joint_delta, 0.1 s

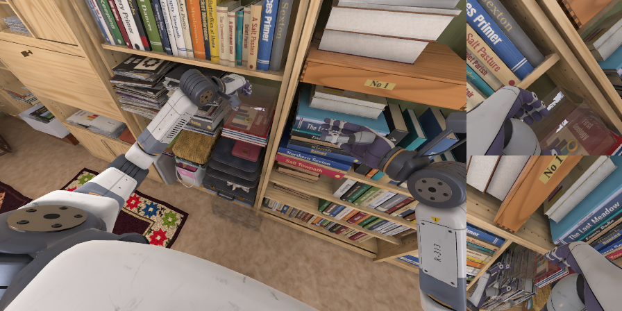R joints 23 28 -12 126 -123 61 -87, 523 -68 1161, 10 99 -9, 94 -12 -31, 96, tips 15 -12 123, 21 106 124, 4 106 125, -13 107 122, -28 104 102. L joints 38 36 -21 111 34 -65 19, 648 208 1104, 45 -13 -88, -85 24 -47, 49, tips 15 -14 124, 21 -78 125, 4 -79 125, -12 -79 122, -28 -80 109. Torso joints 750. Head 22 50. Camera 121 29 1457, 59 24 -77, 38 -93 0

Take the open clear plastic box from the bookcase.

L526481481432507523470492t500496500i500505500m500505500r500505500l500505500
